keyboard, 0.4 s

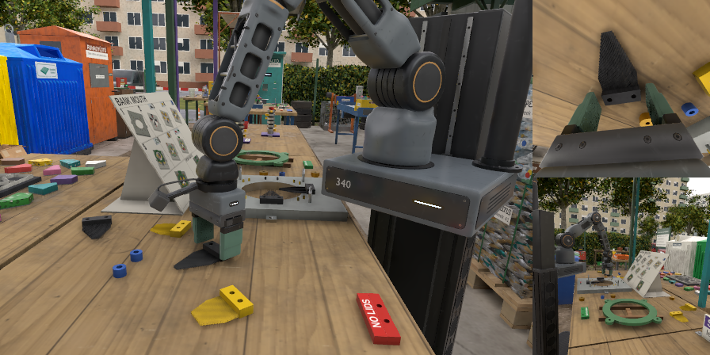R -80 277 572, -1 100 0, -68 -1 73, 70. Base. Camera 302, 1 26 97, 100 -3 0

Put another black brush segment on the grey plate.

> f7 x24
